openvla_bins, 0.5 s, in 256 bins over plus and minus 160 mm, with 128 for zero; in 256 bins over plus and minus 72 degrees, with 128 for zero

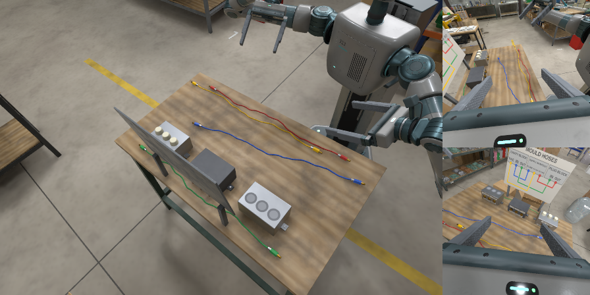R 149 -409 1092, -31 95 4, -92 -31 23, 128. L 385 -94 857, -54 -25 80, 72 -63 29, 128. Base. Camera 1041, -11 -58 -81

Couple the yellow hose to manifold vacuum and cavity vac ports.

128 127 129 128 128 128 255 128 126 129 128 128 128 255 104 50 138
